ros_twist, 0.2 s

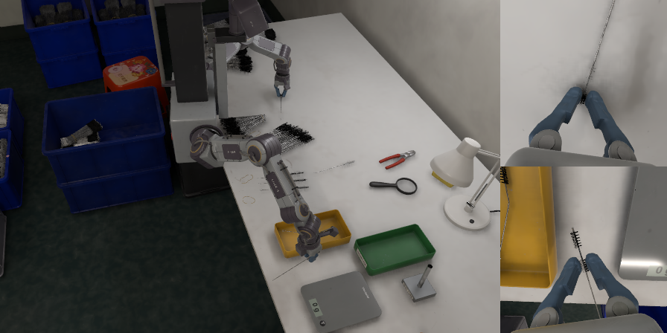R 359 -523 775, 13 5 -99, 48 -88 2, 7. L 404 446 716, 0 -1 -100, -99 16 0, 6. Base. Camera 73 -1341 2058, 7 70 -72, 100 -9 1

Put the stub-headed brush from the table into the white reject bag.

right_twist: {linear: {x: 0.000, y: 0.000, z: 0.000}, angular: {x: 0.00, y: 0.00, z: 0.00}}
right_gripper: {position: 0.008}
left_twist: {linear: {x: 0.001, y: 0.000, z: -0.018}, angular: {x: 0.00, y: 0.00, z: 0.00}}
left_gripper: {position: 0.008}
cmd_vel: {linear: {x: 0.000, y: 0.000}, angular: {z: 0.00}}
